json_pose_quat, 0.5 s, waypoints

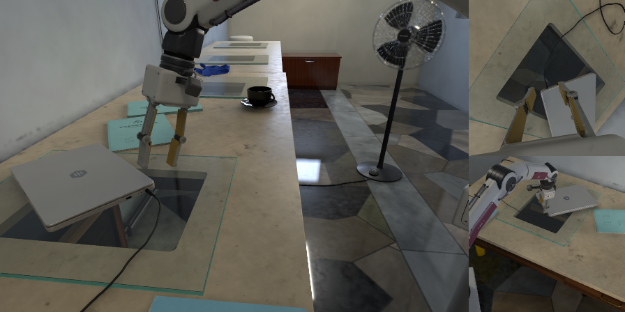R 498 -539 104, 30 -5 -95, 95 11 30, 57. Camera 716 6 379, -54 -72 -44, -79 61 -2
{"arm": {"position": [0.498, -0.539, 0.104], "rotation": [0.130, 0.663, 0.732, 0.084], "gripper": 0.057}}

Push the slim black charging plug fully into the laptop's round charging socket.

{"arm": {"position": [0.491, -0.525, 0.131], "rotation": [0.129, 0.663, 0.733, 0.084], "gripper": 0.059}}
